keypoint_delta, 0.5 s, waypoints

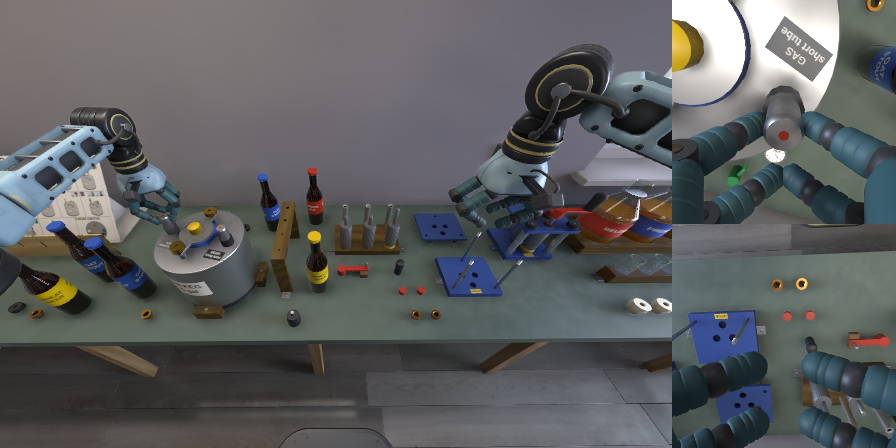R 260 298 301, 0 100 0, -100 0 2, 16, tips 18 -16 109, 19 17 109, -19 16 109, -19 -16 109. L -432 408 442, 0 100 0, -93 0 -36, 17, tips 19 16 131, 19 -17 131, -19 -6 128, -19 5 128. Base. Head 0 45. Camera 1370, 0 71 70, 100 0 0

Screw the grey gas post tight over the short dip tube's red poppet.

R501501500505499500496499500t500500500i500500500m500500500r500500499 L520500496519500529481500471t500486494i500521491m500511494r500489494 B500499500
